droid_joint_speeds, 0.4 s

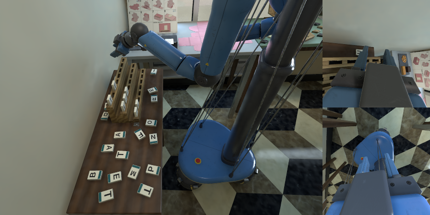R joints -6 -40 114 0 -70 35, 186 -202 805, 7 0 -100, -48 -87 -4, 44. L joints -9 0 114 0 -58 32, 596 133 1051, 81 -14 -57, 16 -88 44, 44. Torso joints 787. Base. Camera 27 761 1489, 32 -60 -73, -91 -42 -5

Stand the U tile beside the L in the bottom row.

[-0.10, 0.00, 0.01, -0.02, -0.01, 0.10, 0.54, 0.03, 0.00, 0.00, 0.04, 0.01, -0.03, 0.54, 0.000, 0.002, -0.005, -0.001]
